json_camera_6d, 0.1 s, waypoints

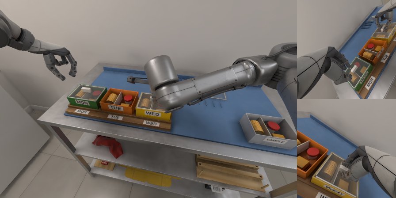R 32 -3 563, -4 70 71, 22 -69 69, 8, tips 16 38 134, 26 62 136, 7 63 135, -11 46 60. L -326 -97 513, 0 74 67, -57 55 -61, 21, tips 15 -32 135, 25 -69 136, 7 -69 136, -11 -44 71. Base. Head 0 42. Camera 487, 0 -74 -67
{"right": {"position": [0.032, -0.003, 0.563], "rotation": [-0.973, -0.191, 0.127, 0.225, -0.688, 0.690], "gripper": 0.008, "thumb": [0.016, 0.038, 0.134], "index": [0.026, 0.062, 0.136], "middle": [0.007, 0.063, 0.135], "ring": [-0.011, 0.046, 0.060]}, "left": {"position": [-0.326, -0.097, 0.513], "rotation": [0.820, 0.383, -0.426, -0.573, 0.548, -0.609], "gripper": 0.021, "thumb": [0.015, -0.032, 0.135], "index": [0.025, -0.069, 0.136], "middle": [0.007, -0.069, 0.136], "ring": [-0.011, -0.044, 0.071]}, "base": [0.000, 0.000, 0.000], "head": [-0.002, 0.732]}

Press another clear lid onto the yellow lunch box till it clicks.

{"right": {"position": [0.032, -0.002, 0.564], "rotation": [-0.974, -0.183, 0.133, 0.224, -0.694, 0.684], "gripper": 0.000, "thumb": [0.019, 0.058, 0.126], "index": [0.024, 0.051, 0.131], "middle": [0.006, 0.054, 0.131], "ring": [-0.011, 0.045, 0.061]}, "left": {"position": [-0.326, -0.098, 0.515], "rotation": [0.828, 0.377, -0.415, -0.561, 0.556, -0.613], "gripper": 0.021, "thumb": [0.015, -0.033, 0.134], "index": [0.025, -0.069, 0.135], "middle": [0.007, -0.069, 0.135], "ring": [-0.011, -0.043, 0.072]}, "base": [0.000, 0.000, 0.001], "head": [-0.001, 0.732]}
